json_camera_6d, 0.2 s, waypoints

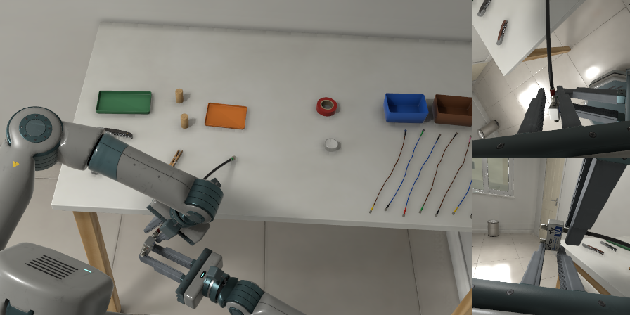R -205 224 1442, -87 -36 34, 49 -67 56, 24. L -188 173 1423, -46 34 82, 74 65 15, 24. Camera 1383, 4 -61 -79
{"right": {"position": [-0.205, 0.224, 1.442], "rotation": [-0.027, -0.651, -0.759, 0.488, -0.671, 0.558], "gripper": 0.024}, "left": {"position": [-0.188, 0.173, 1.423], "rotation": [0.482, -0.679, 0.553, 0.743, 0.651, 0.153], "gripper": 0.024}}

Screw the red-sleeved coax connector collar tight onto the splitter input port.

{"right": {"position": [-0.206, 0.223, 1.443], "rotation": [-0.029, -0.650, -0.759, 0.489, -0.672, 0.557], "gripper": 0.000}, "left": {"position": [-0.188, 0.174, 1.424], "rotation": [0.482, -0.677, 0.556, 0.800, 0.598, 0.034], "gripper": 0.014}}
